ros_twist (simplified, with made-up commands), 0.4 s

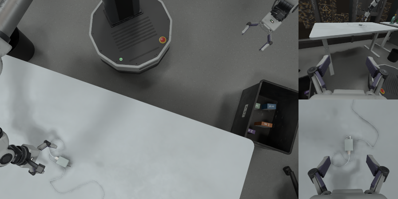R 593 -607 79, 32 26 -91, 63 -78 0, 96. L 520 366 77, 34 -92 -19, -94 -35 1, 96. Camera 663 -208 1108, -11 7 -99, 44 90 1

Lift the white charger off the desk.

right_twist: {linear: {x: 0.029, y: 0.018, z: -0.043}, angular: {x: -0.01, y: 0.01, z: 0.02}}
right_gripper: {position: 0.064}
left_twist: {linear: {x: 0.000, y: 0.000, z: 0.000}, angular: {x: 0.00, y: 0.00, z: 0.00}}
left_gripper: {position: 0.096}
